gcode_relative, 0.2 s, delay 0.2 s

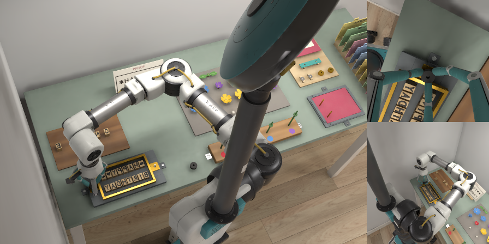R 392 171 37, 0 0 -100, 94 -34 0, 20, tips 0 -16 198, 14 7 199, -14 9 199. Base. Camera -190 447 1572, 34 -39 -86, -61 -79 11

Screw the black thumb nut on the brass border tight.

G91 G1 X0.0 Y0.0 Z0.0 A-0.1 B0.1 C-24.3 S4.7
M100 (thumb) 0.0 1.7 0.0
M100 (index) -2.4 -0.1 -1.0
M100 (middle) 1.1 -1.2 -0.1
